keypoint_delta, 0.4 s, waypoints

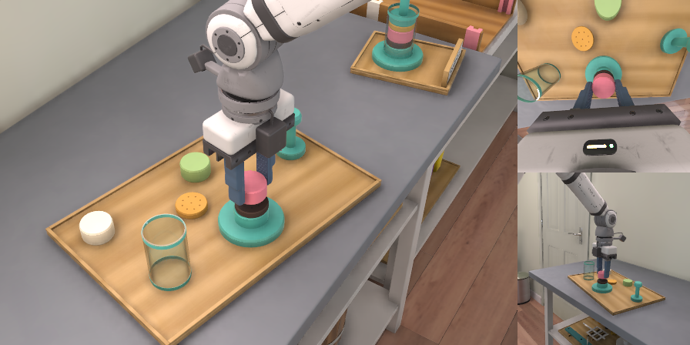R -19 594 642, -1 100 1, 68 0 73, 41. Camera 675, -1 67 74, 100 1 0

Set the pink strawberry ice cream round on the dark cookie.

R501507499503501504496501497
